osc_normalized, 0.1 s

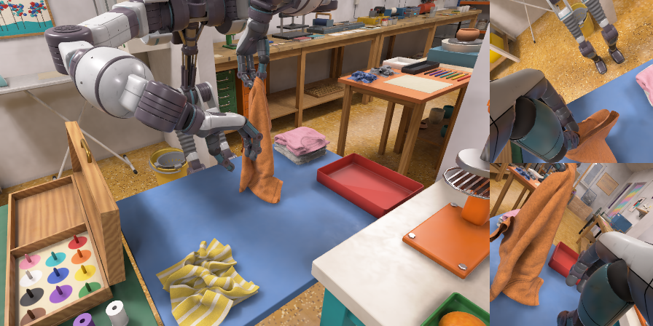R 838 -278 200, 9 28 -96, 1 96 28, 41, tips 21 27 153, 30 88 155, 6 89 155. L 696 -112 332, 37 -8 -93, 92 16 35, 0, tips 20 -52 151, 27 -68 153, 6 -66 153. Base. Camera 1412 -621 585, -73 46 -51, 55 83 -5

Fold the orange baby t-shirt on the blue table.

[-0.027, -0.012, 0.057, 0.022, 0.014, -0.008, 0.31, 0.000, 0.000, 0.000, 0.000, 0.000, 0.000, 0.000, 0.000, 0.000, -0.009, -0.010, 0.066, 0.004, -0.012, -0.020, 1.00, 0.000, 0.000, 0.000, 0.000, 0.000, 0.000, 0.000, 0.000, 0.000, 0.000, 0.000, 0.000]
